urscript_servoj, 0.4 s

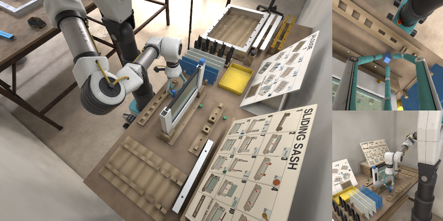R joints 61 36 -111 129 47 -78 13, 321 -53 860, 0 0 -100, 1 100 0, 36, tips 0 -25 199, 21 12 199, -21 12 199. Torso joints 528. Base. Camera 610 -532 1590, -31 40 -86, 86 51 -7
servoj([1.0668, 0.6270, -1.9451, 2.2448, 0.8127, -1.3610, 0.2273])
rq_move(202)
set_thumb([0.000, -0.025, 0.199])
set_index([0.021, 0.012, 0.199])
set_middle([-0.021, 0.012, 0.199])
set_torso([0.528])
set_base([0.000, 0.000, 0.0000])

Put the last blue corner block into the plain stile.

servoj([1.0643, 0.6267, -1.9463, 2.2431, 0.8082, -1.3585, 0.2272])
rq_move(221)
set_thumb([0.000, -0.015, 0.199])
set_index([0.017, 0.010, 0.199])
set_middle([-0.013, 0.007, 0.199])
